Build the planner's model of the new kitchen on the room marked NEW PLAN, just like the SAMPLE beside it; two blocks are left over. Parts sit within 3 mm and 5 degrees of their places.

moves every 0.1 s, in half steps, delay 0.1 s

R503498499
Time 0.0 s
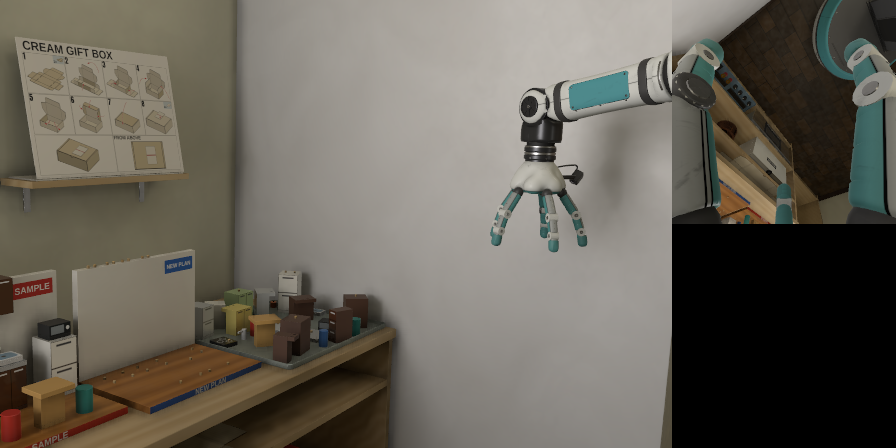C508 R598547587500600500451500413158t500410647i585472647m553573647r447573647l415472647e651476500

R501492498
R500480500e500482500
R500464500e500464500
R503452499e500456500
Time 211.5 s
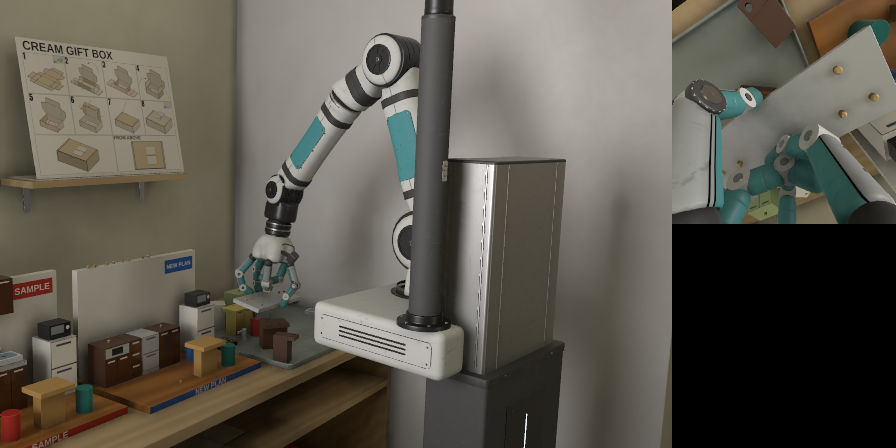C508 R461596646485599500408486536065t500455647i487504622m519533635r481534635l520507593e527464598

R476480452515430502500
R474482451516430501500
R471482452516430501500
R470486453516430501500
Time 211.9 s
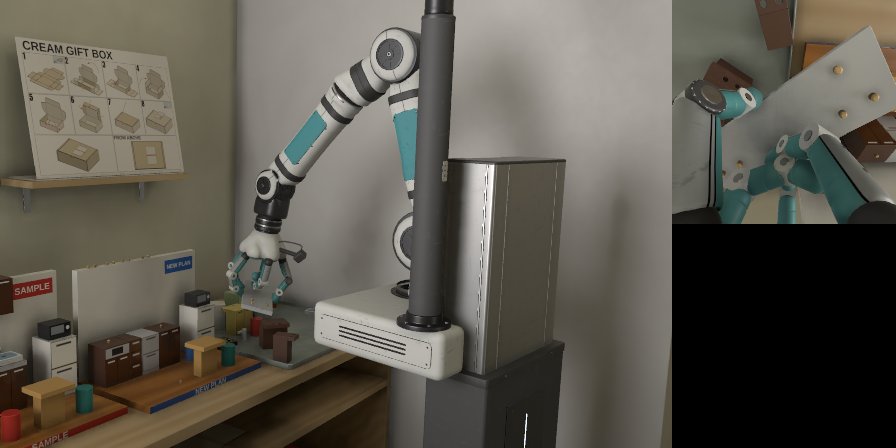C508 R455592635483598504403484483065t500455647i487504622m519533635r481534635l520507593e530462592

R466488456516430501500
R464490456519430500500
R463490458519430500500
R461492457518430497500
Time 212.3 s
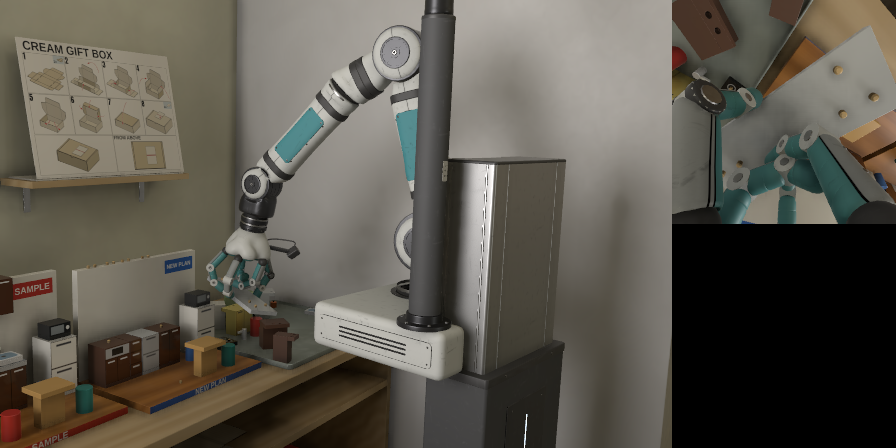C508 R447589625480598507426490434065t500455647i487504622m519533635r481534635l520507593e531462588

R458496458518430497500
R456500461520432498500
R453500462520432498500
R452502461519432495500
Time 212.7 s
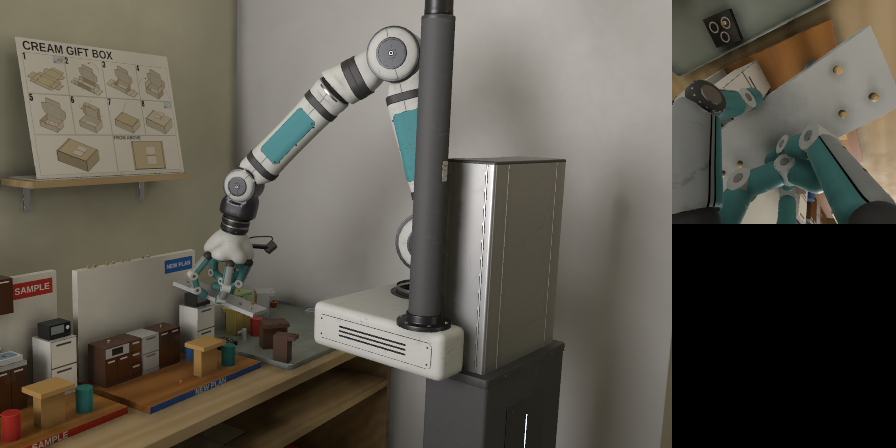C508 R438589616478597511470504405065t500455647i487504622m519534635r481534635l520507593e527463587

R449504461520432494500
R444506461522430495500
R443506460522430495500
R441508459522434495500
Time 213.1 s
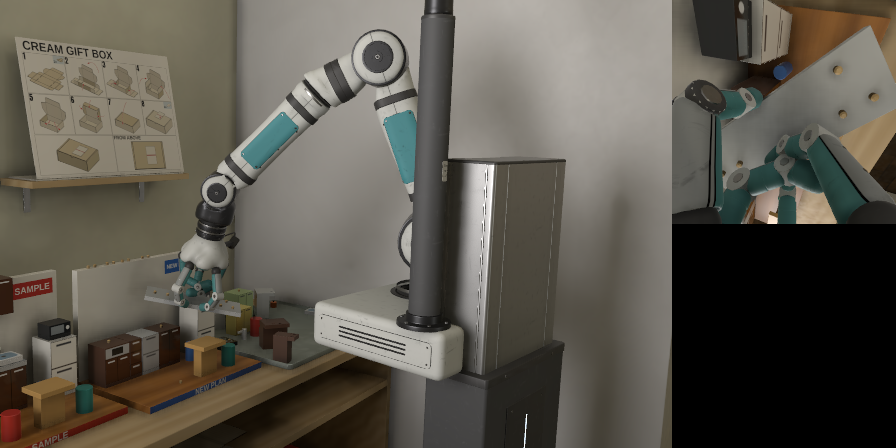C508 R425590607476596514522520404065t500455647i487504622m519534635r481534635l520507593e518465586

R439510458520438494500
R442514464518446494500
R450516474515454495500
R458520484512464496500
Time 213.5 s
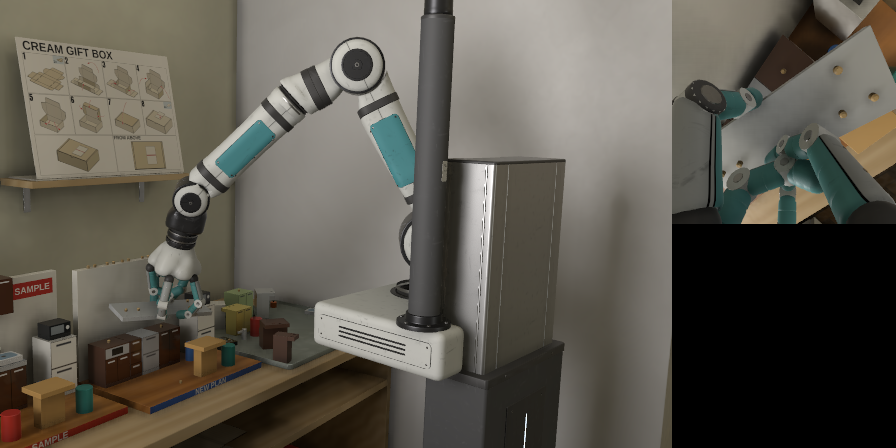C508 R410593598474595517566531432065t500455647i487504622m519534635r481534635l520507593e505470583

R470522488510474499500
R483524494507482500500
R494522499503490499500
R500514500
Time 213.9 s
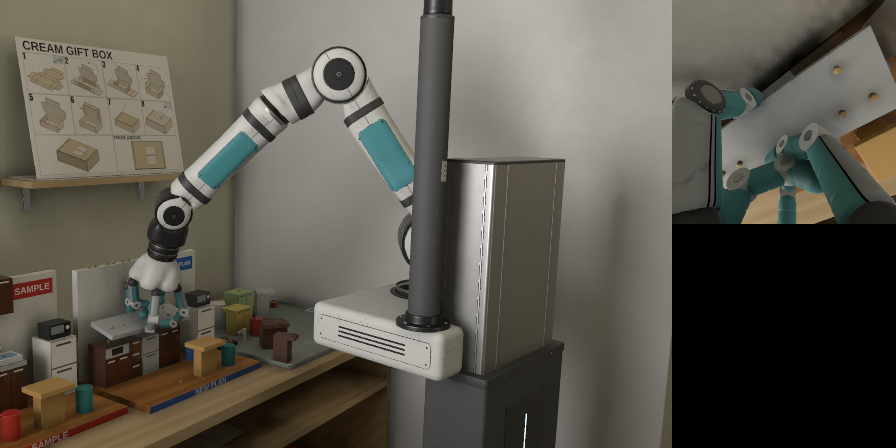C508 R404599596473594519578533448065t500455647i487504622m519534635r481534635l520507593e499474583

hold
hold
R503496499
hold
hold
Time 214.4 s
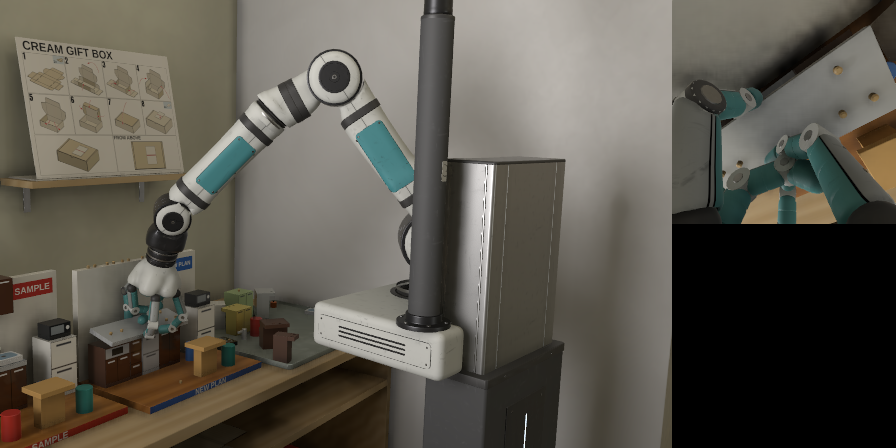C508 R404600596472594518579533448065t500455647i487504622m519534635r481534635l520507593e499474583

hold
R503496502
hold
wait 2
R504502500501500503500
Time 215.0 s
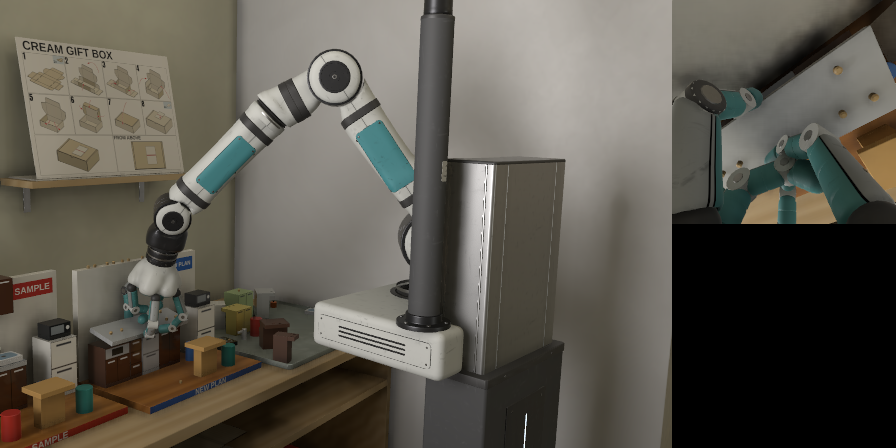C508 R404600596472594518579533448065t500455647i487504622m519534635r481534635l520507593e499474583

R504506500
R504506500
R502506501
R502506501
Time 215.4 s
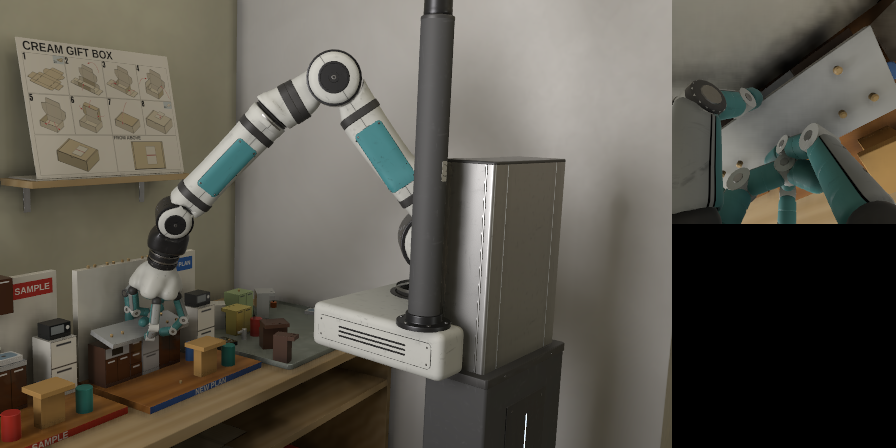C508 R404602596471594519578534448065t500455647i487504622m519534635r481534635l520507593e498475583

R502506501
R504506500
R504506500
hold
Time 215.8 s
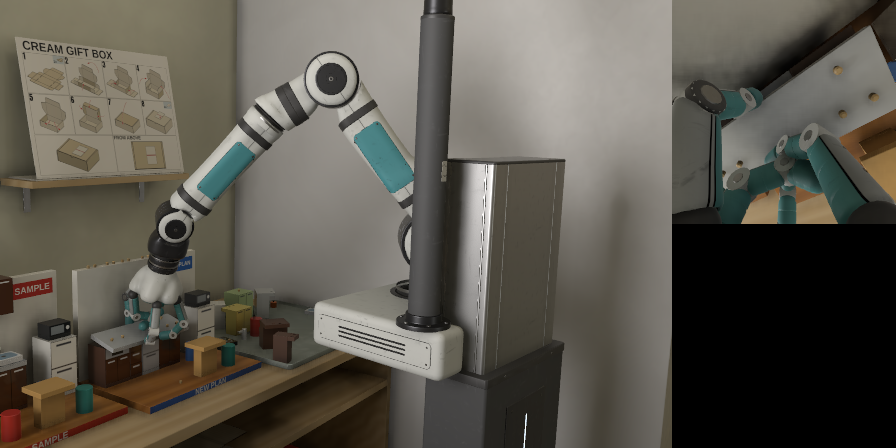C508 R404604596471594519578534448065t500455647i487504622m519534635r481534635l520507593e497475583

hold
Rt500492500m500499500r500499500
Rt500487499m500499500r500499500
Rt500485499m500500501r500501500
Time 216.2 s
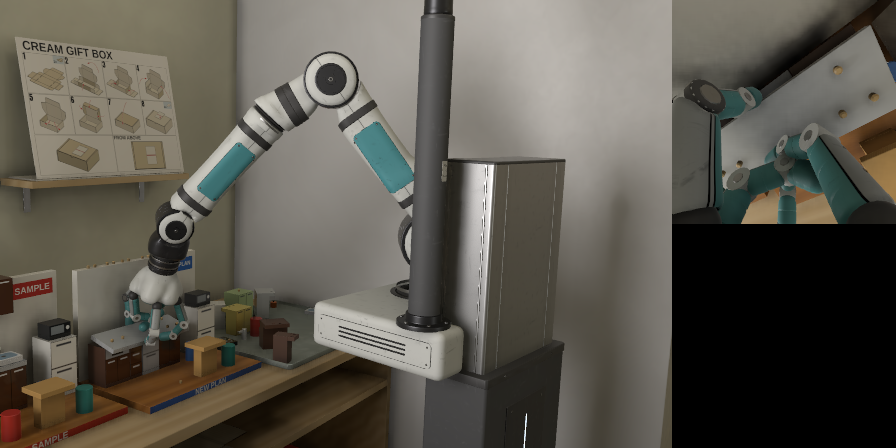C508 R404604596471594519578534448067t500452647i487504622m519533635r481533635l520507593e497475583

Rt500491500m500501500r500501500
Rt500502501
Rt500507501
Rt500507500
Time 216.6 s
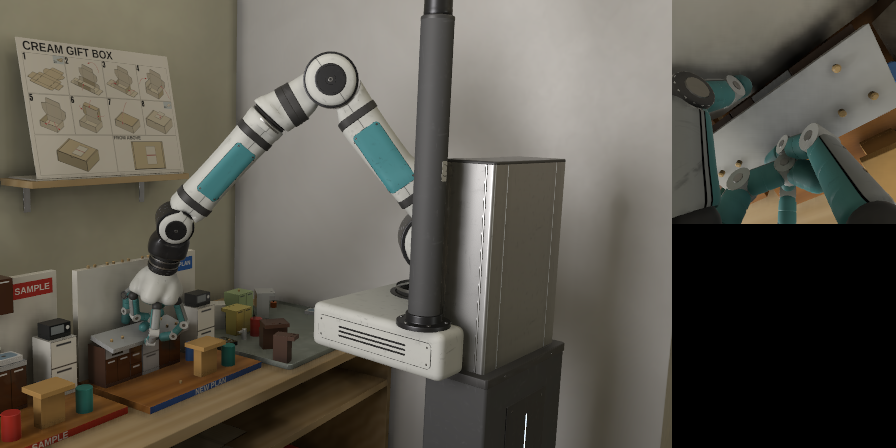C508 R404604596471594519578534448074t500443647i487504622m519534635r481534635l520507593e497475583

hold
Rt500502500
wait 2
R504498500507500511500
R506496499513500520500
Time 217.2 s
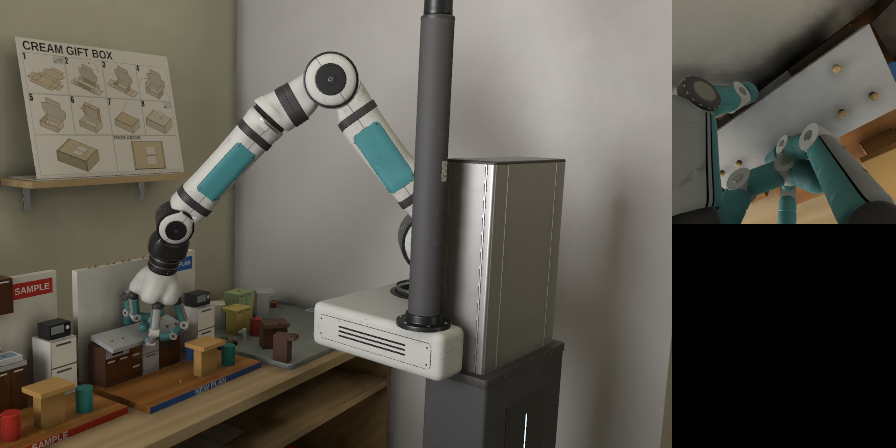C508 R404604596471594519578534448070t500449647i487504622m519534635r481534635l520507593e497475583

R508494495514500523500
R507494497513500520500
R507496497512500519500
R506496499512500519500
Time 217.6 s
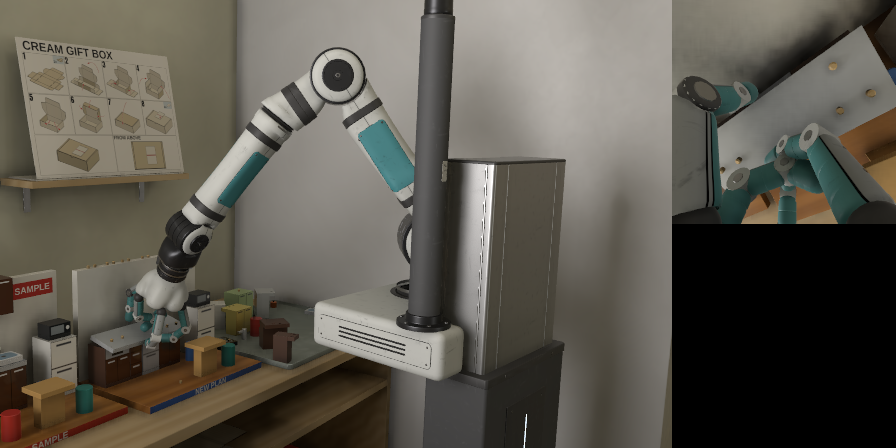C508 R405603596458586528572550452070t500449647i487504622m519534635r481534635l520507593e500473580

R506496499510500518500
R504496498507500511500
R501496498
hold
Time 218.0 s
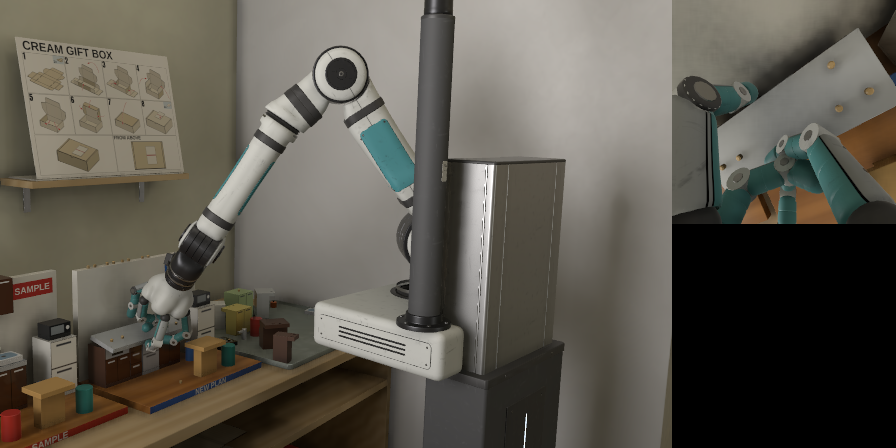C508 R405603596448579534566562456070t500449647i487504622m519534635r481534635l520507593e500473579

hold
Rt500511500
Rt500514500
Rt500514500
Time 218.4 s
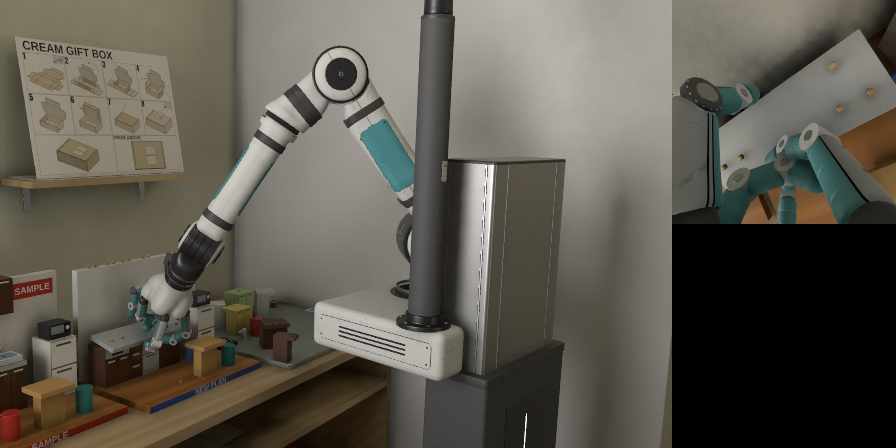C508 R405603596448579534566562456065t500457647i487504622m519534635r481534635l520507593e500473579

hold
Rt500504500
hold
hold
hold
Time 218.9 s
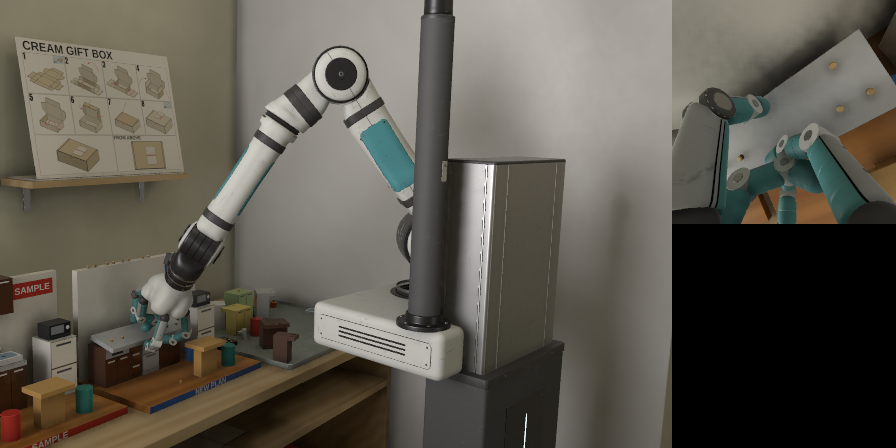C508 R405603596448579534565562456059t500465647i487504622m519534635r481534635l520507593e500473579

Rt500501499
Rt500502498
Rt500502498
Rt500502499
hold
R502498501499498502500
R498498503499496502500
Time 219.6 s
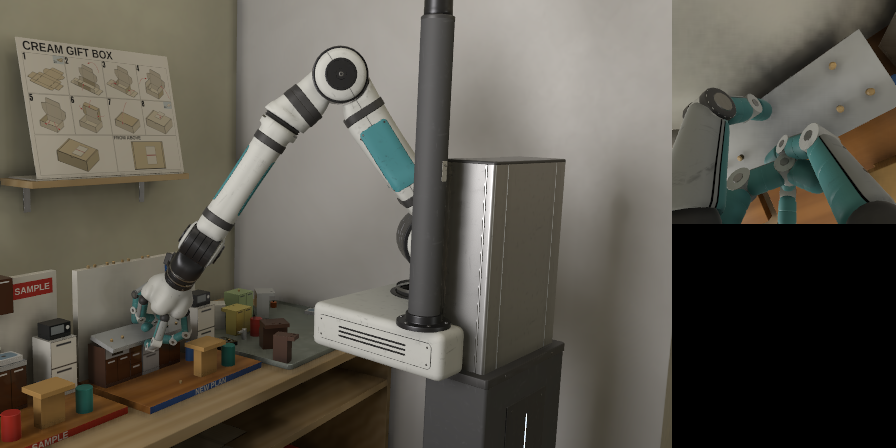C508 R405603596448579534566562456057t500468645i487504622m519534635r481534635l520507593e500473579

R494498506
R492496505
R492494505
R491494506
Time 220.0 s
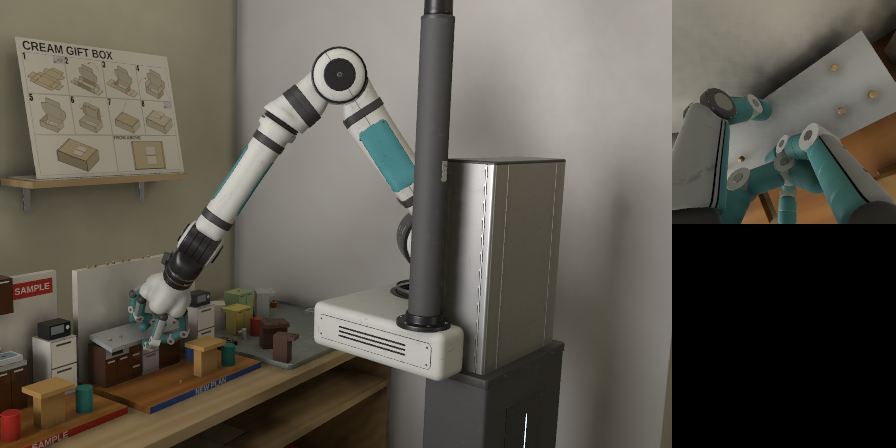C508 R403603597447579533566562457057t500468645i487504622m519534635r481534635l520507593e500473579

R491494506
R491494506
R491494506
R493494507
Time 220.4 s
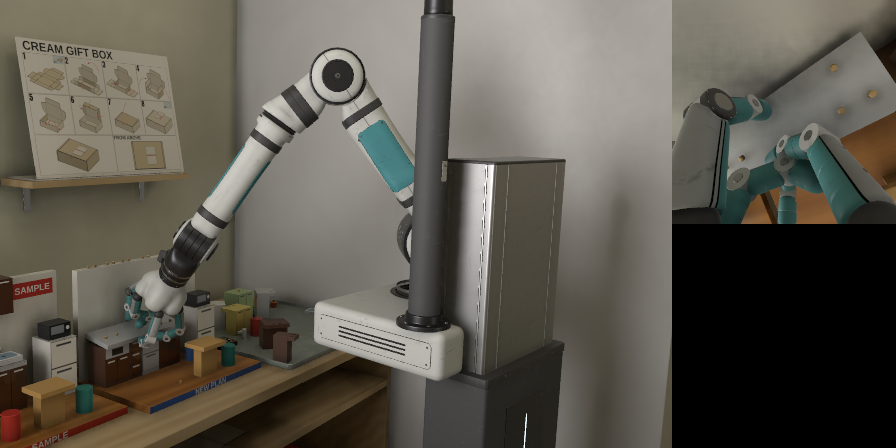C508 R400602598447579532566562457057t500468645i487504622m519534635r481534635l520507593e499474580

R497496505
Rm500499500
Rr500499500
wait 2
R507498497
R510496495
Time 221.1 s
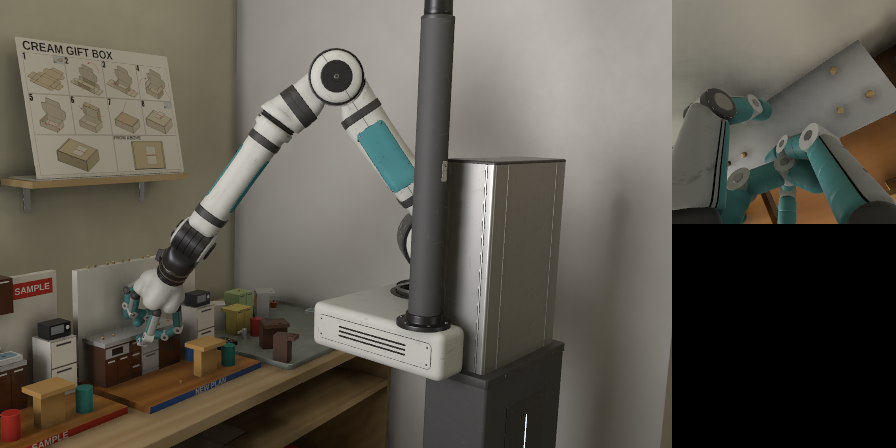C508 R400601599447579533566562457057t500468645i487504622m519534635r481534635l520507593e499474580

R510488495
R507480497
R506478499
R504480500
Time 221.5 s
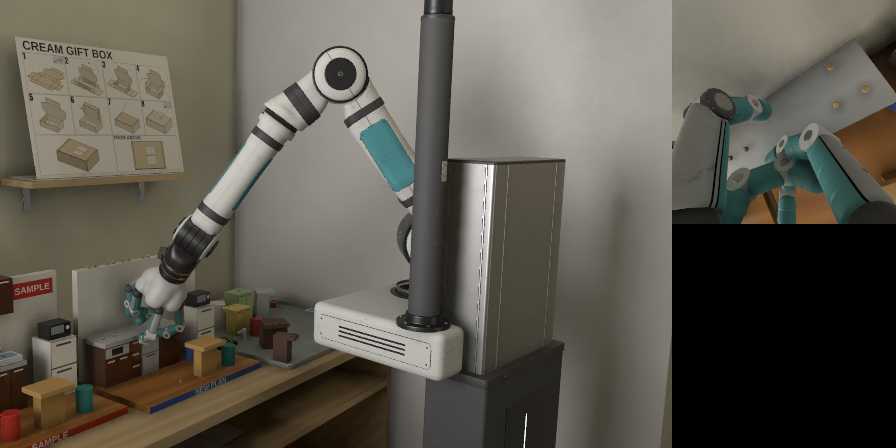C508 R401599598447578533566562457056t500468645i487504622m519533635r481534635l520507593e502472580

R503486499
hold
hold
hold
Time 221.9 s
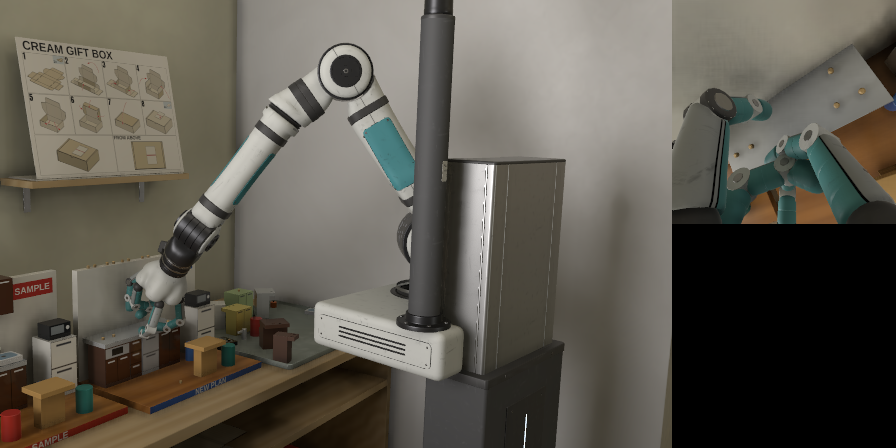C508 R401597598447579533566562457056t500468645i487504622m519533635r481534635l520507593e503472580

R503482499
R505466503
R513462513496506500500
R524466526490512501500
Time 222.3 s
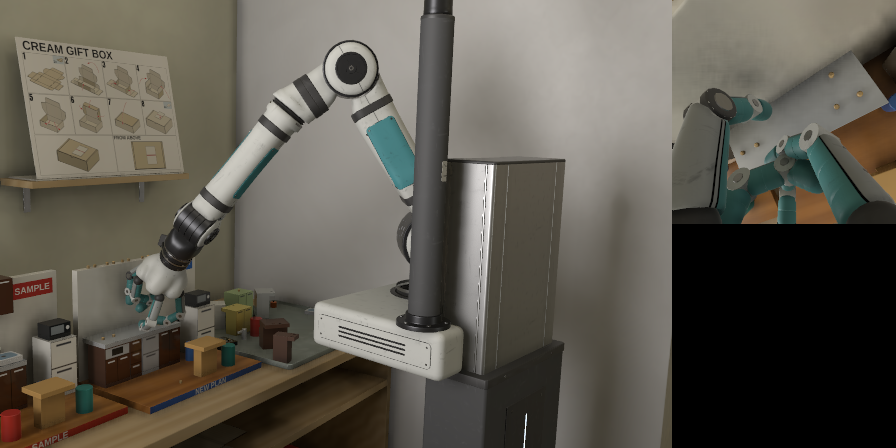C508 R402592598447579533566562457056t500468645i487504622m519533635r481534635l520507593e505470580

R536474544485520502500
R549484558480528502500
R560488575473540502500
R568490584468550502500
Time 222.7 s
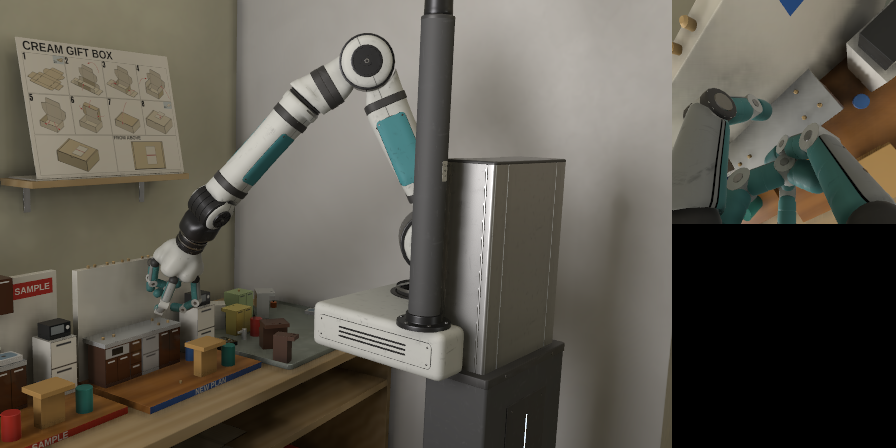C508 R412588611453583530552554434056t500468645i487504622m519533635r481534635l520507593e516466584

R572490589466556502500
R572492589464562501500
R568494587467566501500
R563498584468568499500
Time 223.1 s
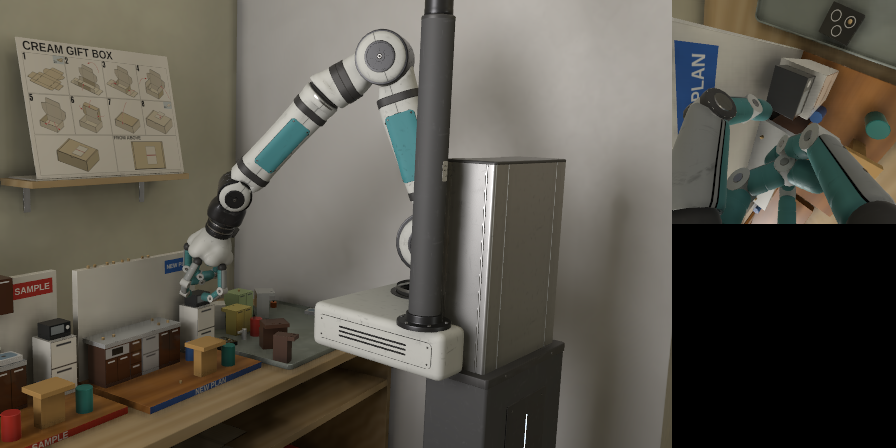C508 R426587628463589527520536409056t500468645i487504622m519533635r481534635l520507593e522464588

R560506582471568498500
R559510579473568498500
R557514578476570497500
R555518579479570496500
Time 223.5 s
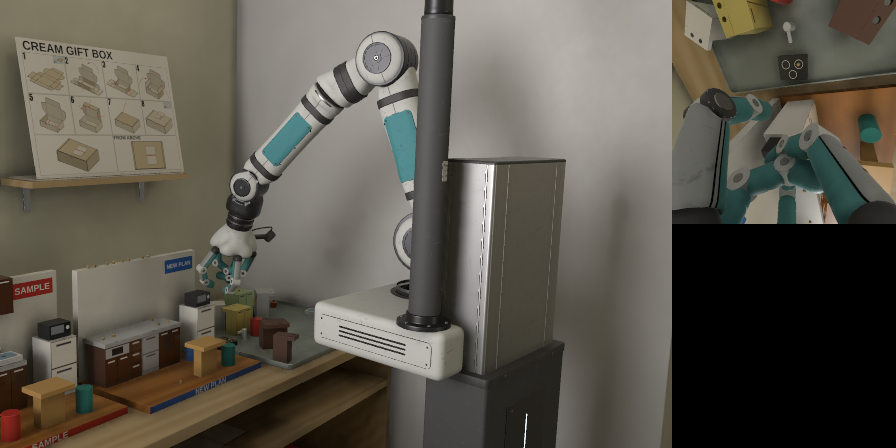C508 R440589647478595521465513407056t500468645i487504621m519533635r481533635l520507593e523465595

R553524578482572496500
R553526578483572494500
R553528578485572493500
R553530578489572491500
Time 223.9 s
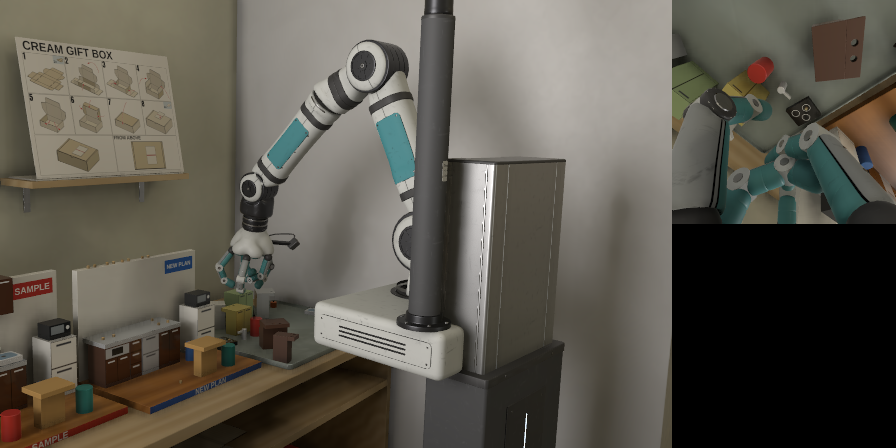C508 R452595664492598516422504438056t500468645i487504621m519533635r481533635l520507593e518468605

R555532579492572490500
R555534581494572491500
R558536585499572490500
R557536587500570488500
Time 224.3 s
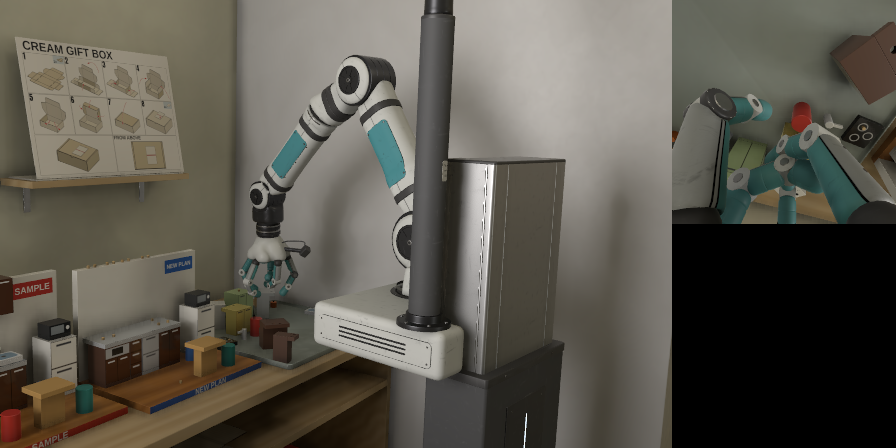C508 R463602680505599511402507480056t500468645i487504621m519533635r481533635l520507593e514473614

R553534582502562489500
R546534573503552492500
R539530562503540492500
R531526552504532493500
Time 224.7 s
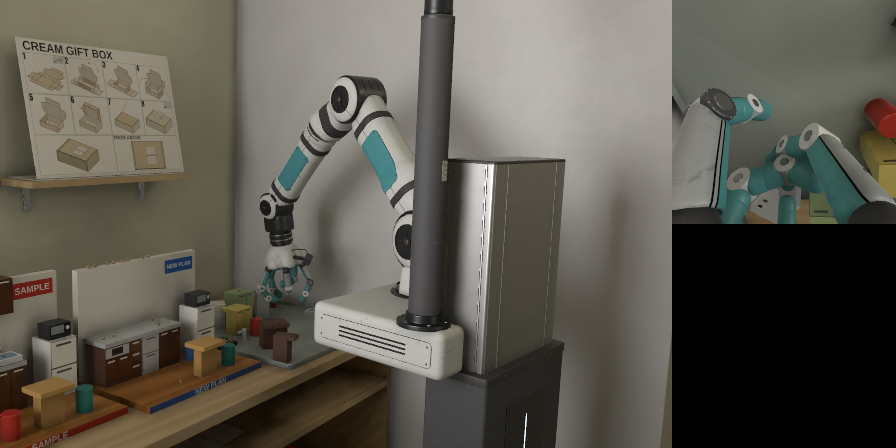C508 R474610697516598506404514524056t500468645i487504621m519533635r481533635l520507593e511482628

R525520544503524495500
R520518536502520497500
R517516529504514498500
R514514523504510498500
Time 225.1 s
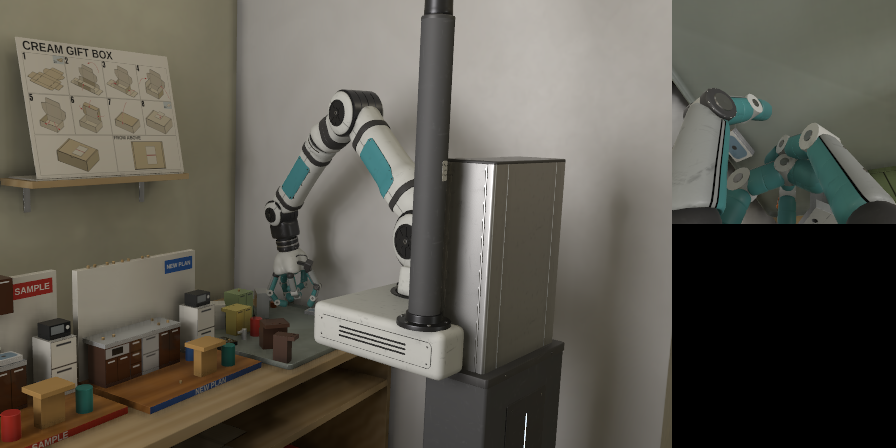C508 R479615707521598505411517542056t500468645i487504621m519533635r481533635l520507593e510490637

R507506511501506498500
R502500504
hold
hold
hold
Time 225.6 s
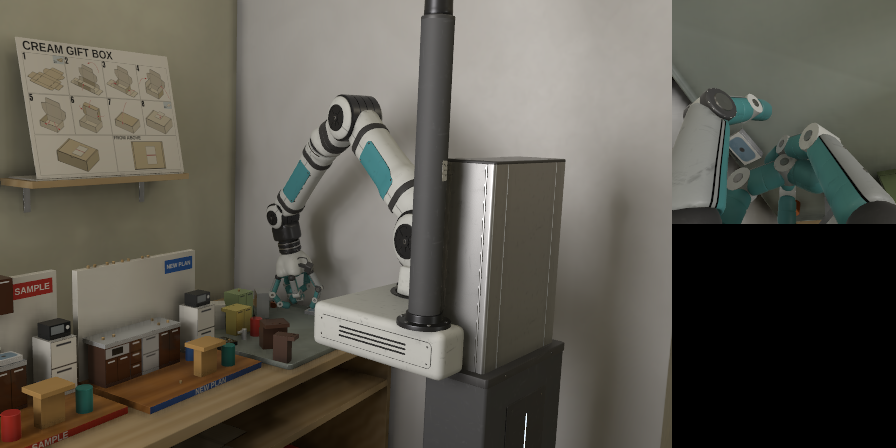C508 R480616708522597505412518544056t500468645i487504621m519533635r481533635l520507593e510492638

hold
hold
R499498497
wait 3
R503502499t500499491i544486530m499491498r501491498l468489547
Rt500503488i603466524m497488498r503488498l406469557
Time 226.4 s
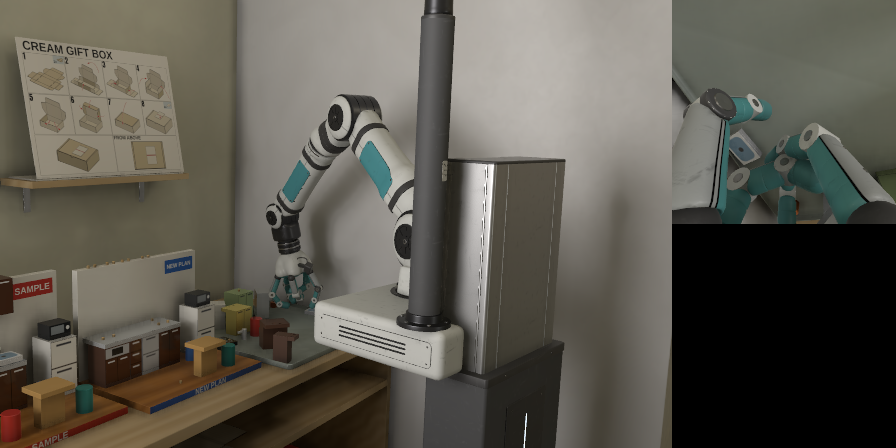C508 R480616708522597505412518544056t500468645i487504621m519533635r481533635l520507593e510491638

Rt500506489i621460501m495487498r505487498l369457528
Rt500508495i592470480m494490499r506490499
Rt500506498m494492499r506492499
Rt500501499m497495499r503495499
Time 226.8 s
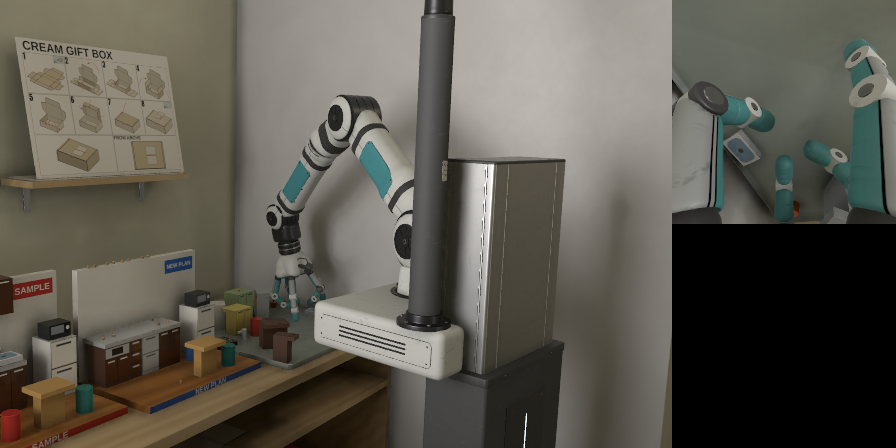C508 R480617708522597505412518544033t500475633i604466636m514519633r486520633l398467638e510492638

Rt500498500m497496500r503495500
Rm498497500r502497500
Rt500502500
Rt500506500
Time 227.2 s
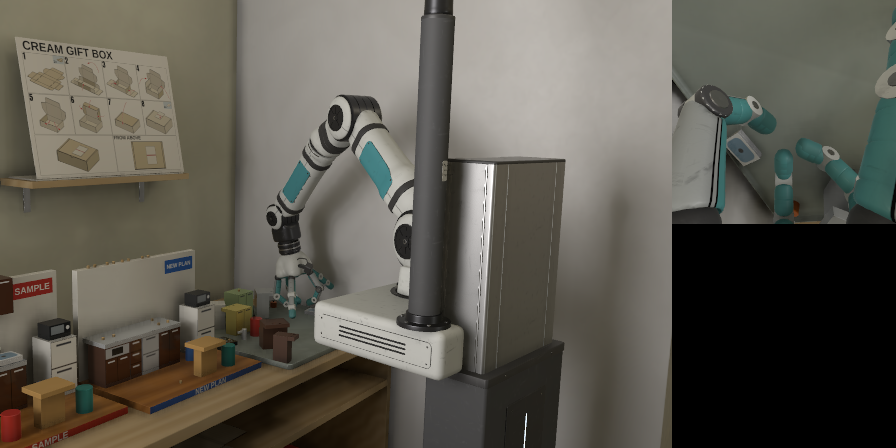C508 R480617708522597505412518544025t500475633i612463629m511515633r489514633l388464629e510492638

hold
Rt500506500
Rt500487505m499499499r501499499l498499498
Rt500486506l508503507
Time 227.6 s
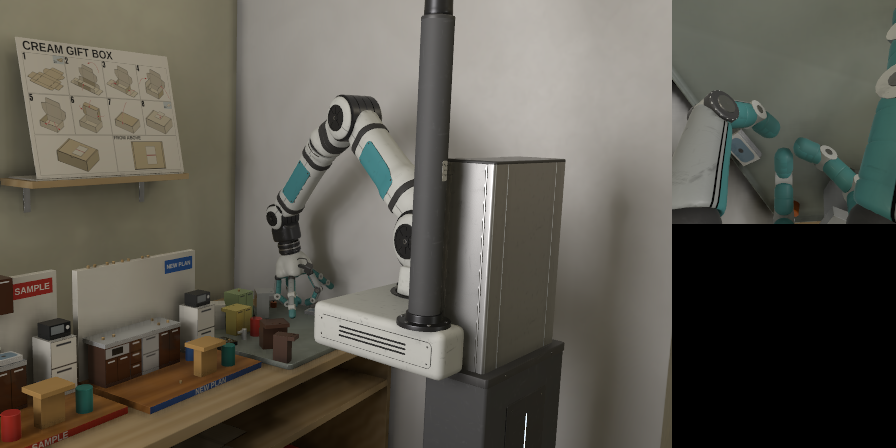C508 R480617708522597505412518544020t500481633i612463629m510514632r490514633l388464629e510492638

Rt500486505l510503509
Rt500487503l510503509
Rt500488502l511503508
Rt500489501l511504508
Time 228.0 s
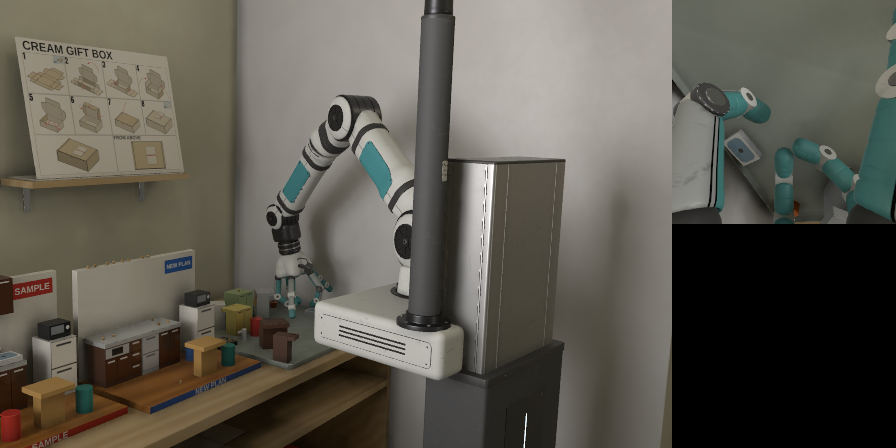C508 R480617708522597505412518544029t500465639i612463629m509513632r490513632l395466636e510492638

Rl511504507
Rl512504507
Rl512504506
Rl512504506
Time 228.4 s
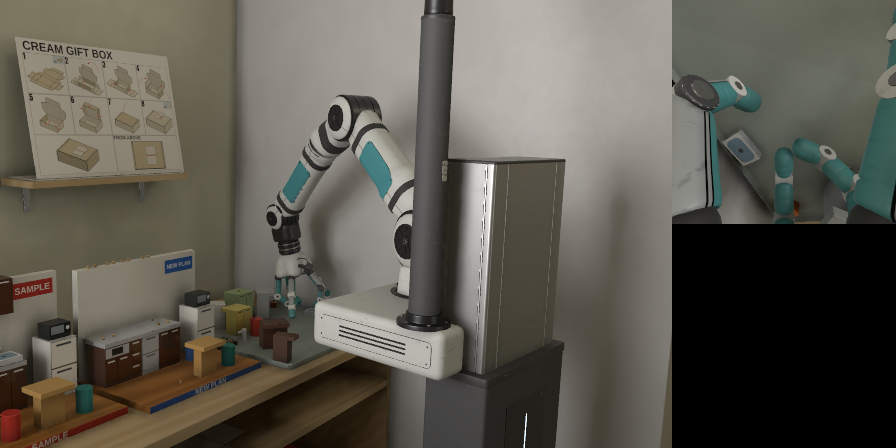C508 R480617708522597505412518544036t500454640i612463629m509513632r490513632l408470645e510492638

Rl512504505
Rt500500499l513504505
Rl513504504
Ri501500499l513504503
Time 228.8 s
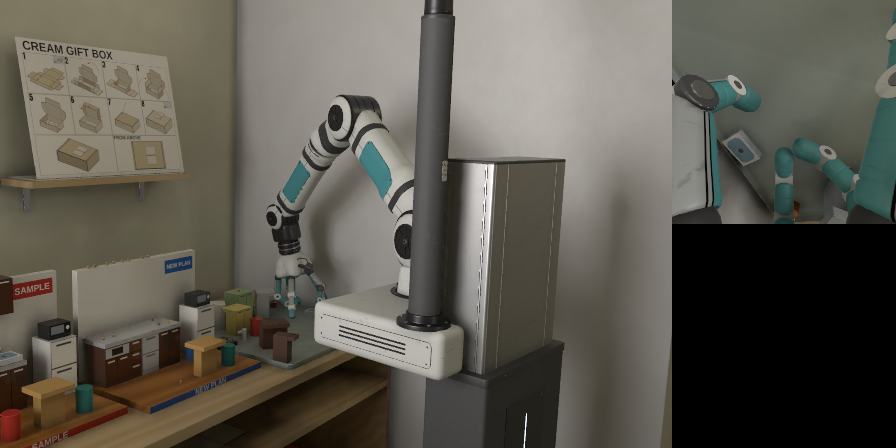C508 R480617708522597505412518544036t500454640i612463629m509513632r490513632l424475652e510492638

Ri491503508l513504503
Ri490503509l513504502
Rt500501500i489503508l513504502
Ri489504508l513504501
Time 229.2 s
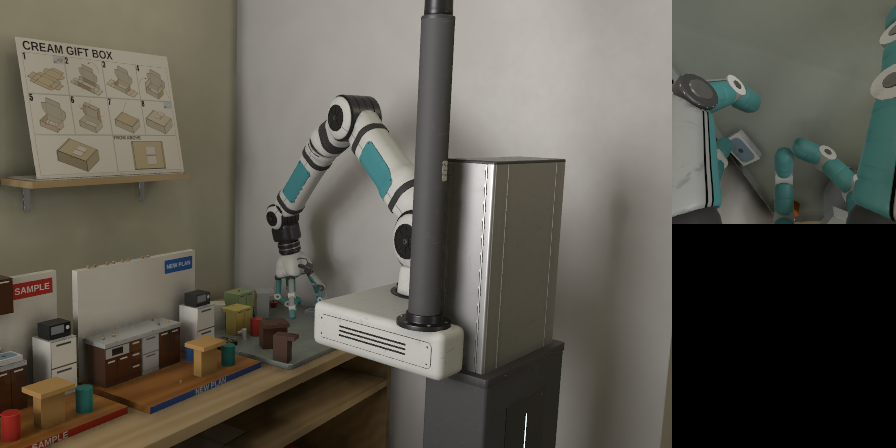C508 R480617708522597505412518544036t500454639i607465634m509513632r490513632l437479655e510492638

Ri489504507l513504500
Ri489504507l513504500
Ri488504506l513504499
Ri488504506l513504499
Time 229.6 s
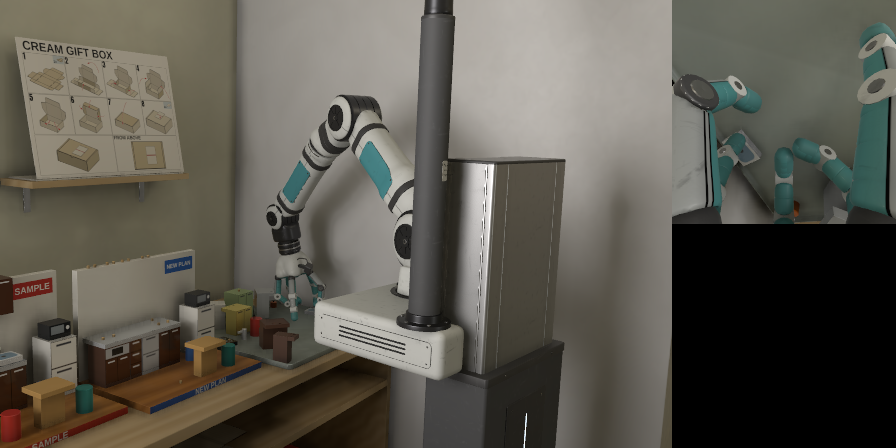C508 R480617708522597505412518544035t500455639i593470644m509513632r490513632l454485656e510492638

Rt500497502i488504505l513504498
Rt500491505i488504505l513504498
Rt500492505i487504504l512504497
Rt500493504i487504504l512504497
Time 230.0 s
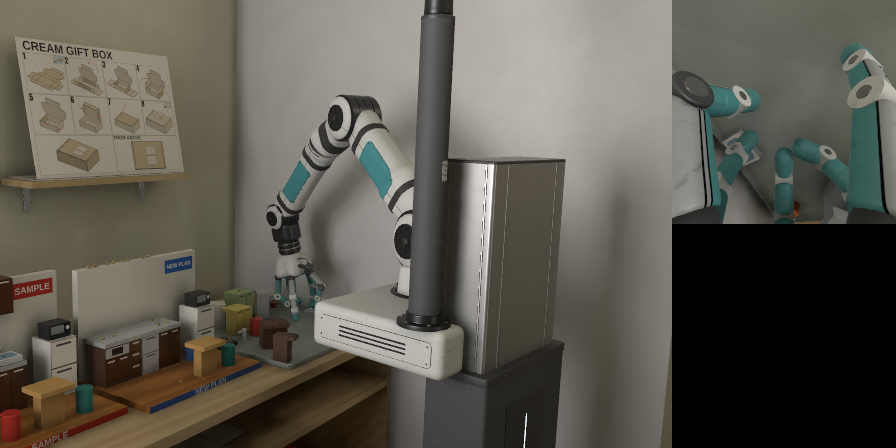C508 R480617708522597505412518544037t500452642i581474649m509513632r490513632l467489654e510492638

Rt500494502i487504503l512504496
Rt500496502i487504502l512504496
Ri487504502l512504495
Ri487504501l511504495
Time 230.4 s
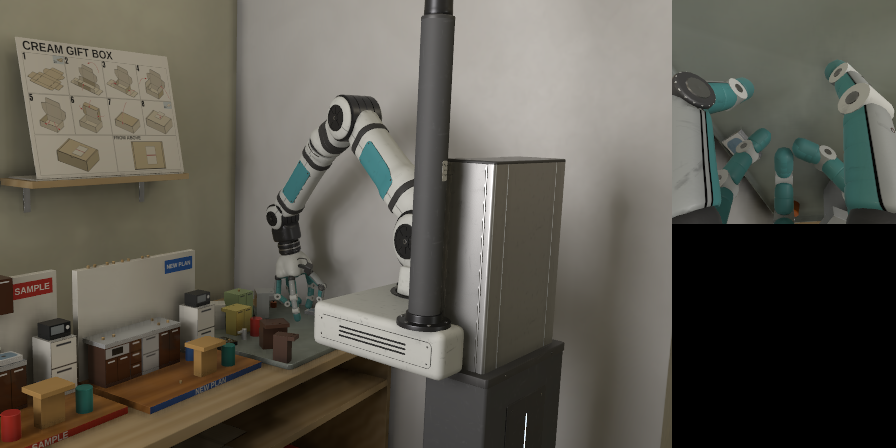C508 R480617708522597505412518544043t500443646i566479653m509513632r490513632l481494650e510492638

Ri487504501l511504494
Ri487504500l511504494
Ri487504499l511503493
Ri487504499l510503493
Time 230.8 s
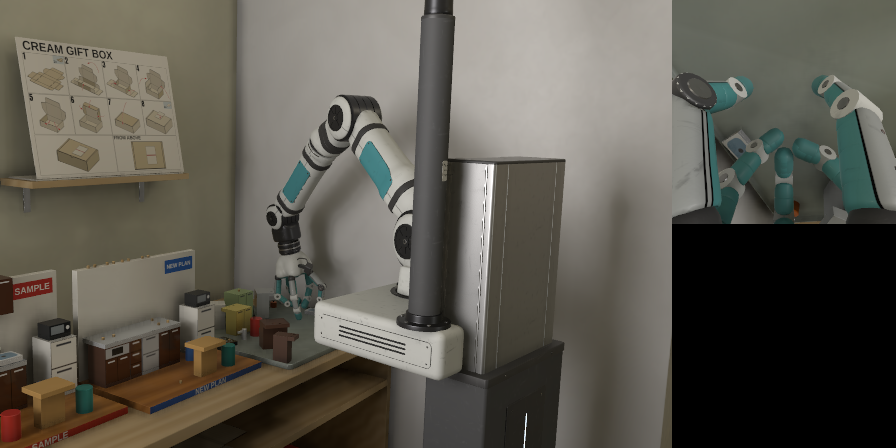C508 R480617708522597505412518544044t500443647i549484654m509513632r490513632l496499643e510492638

Ri487504498l510503492
Ri488504498l510503492
Ri488504497l509503492
Ri488504497l509504491
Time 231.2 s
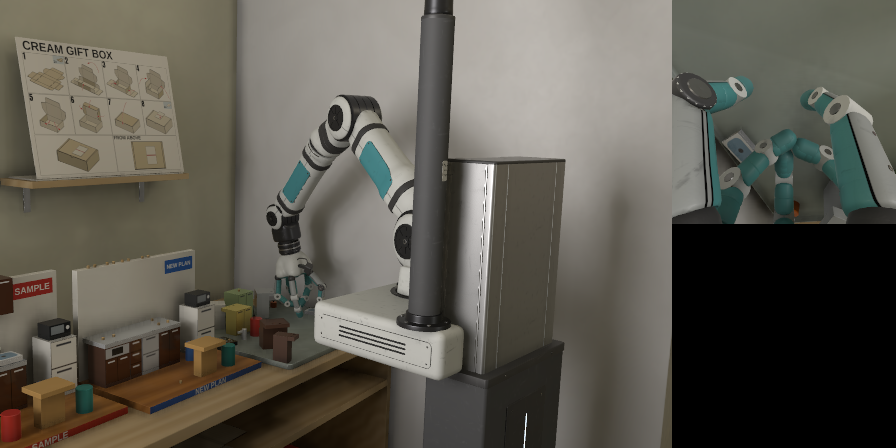C508 R480617708522597505412518544044t500443647i536488653m510513632r490513632l505501636e510492638

Ri488504496l508504491
Ri488504496m500499500l508504491
Ri488504495l506504492
Ri489504495l504503493
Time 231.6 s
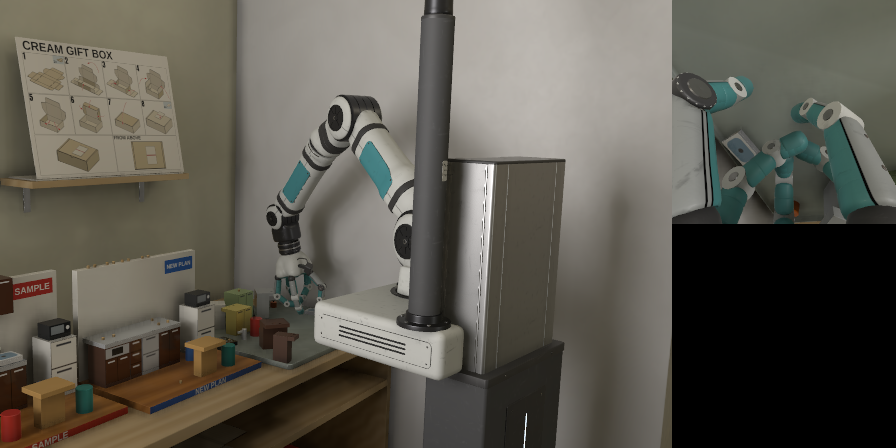C508 R480617708522597505412518544045t500443647i520493648m509515633r490513632l516504626e510492638

Ri489504494l503502495
Ri489504494l502501495
Ri490503493l501501496
Ri490503493l501500496
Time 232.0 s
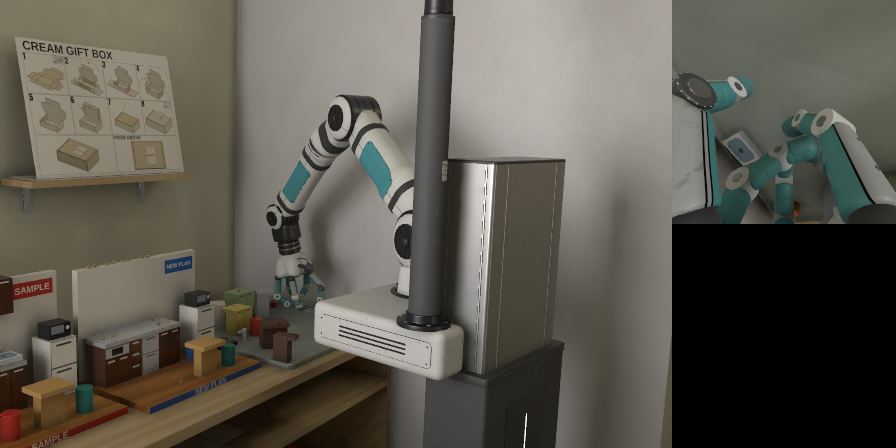C508 R480617708522597505412518544044t500443647i509497642m510514632r490513632l519506620e510492638

Ri490503493l501500496
Ri491503492l501500496
Ri491503492l501500496
Ri491503492l501500496
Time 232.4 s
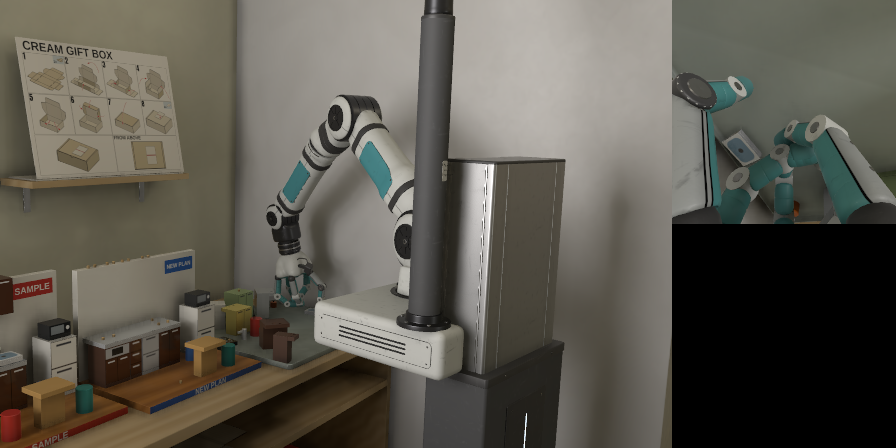C508 R480617708522597505412518544044t500443647i497500634m510514632r490513632l520507614e510492638

Ri492503491l501500496
Ri492504491l500500496
Ri492504491l500500496
Ri492504491l500499496
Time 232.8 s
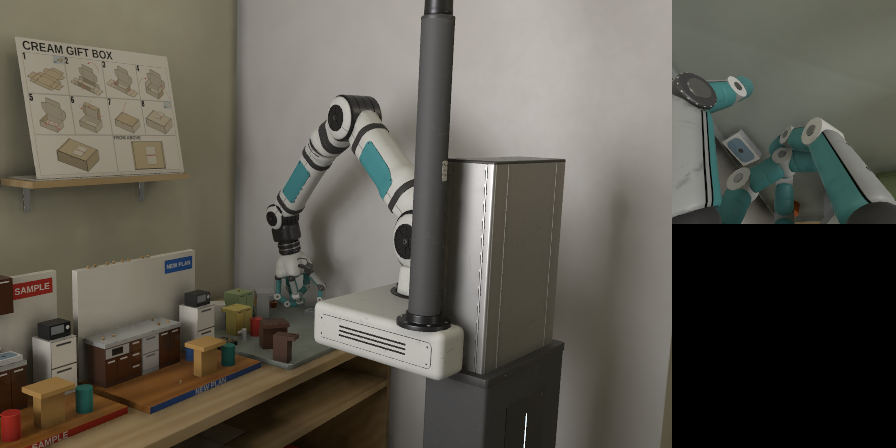C508 R480617708522597505412518544045t500443647i492501629m510514632r490514632l521508608e510492638

Rl500499496
Rl500499497
Ri495503493l499499497
Rl499499497
Ri496503494l499499497
Rl499499497
Ri497502495l499499497
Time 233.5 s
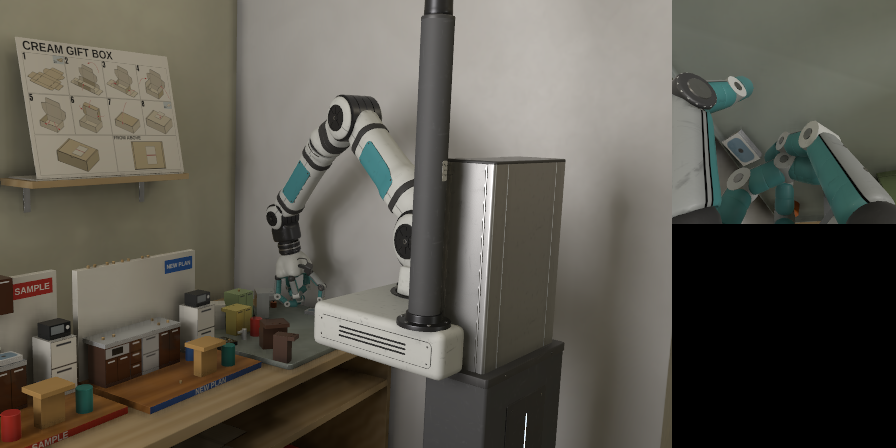C508 R480617708522597505412518544045t500443647i487503622m510514632r490514632l520507595e510492638

Rl499499497
R501494498
R501480498
R502468504
R504464512
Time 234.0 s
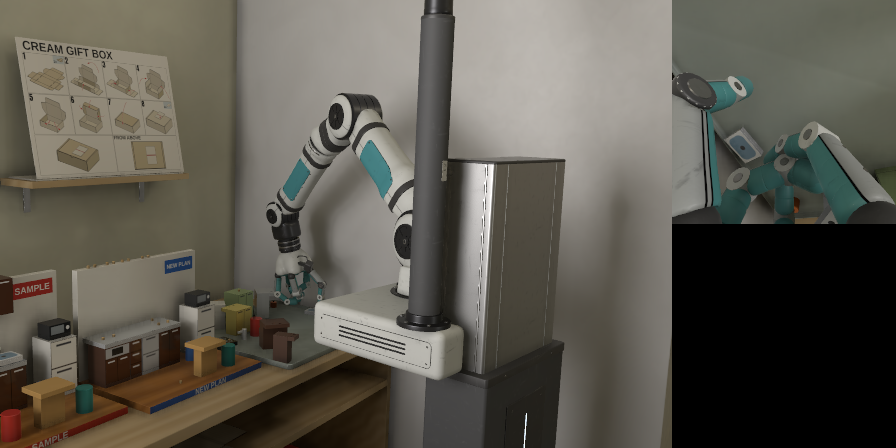C508 R480613708522597505412518544044t500443647i487503621m510514632r491514632l520507593e510490637

R508470526
R511482542
R515496556
R515506563
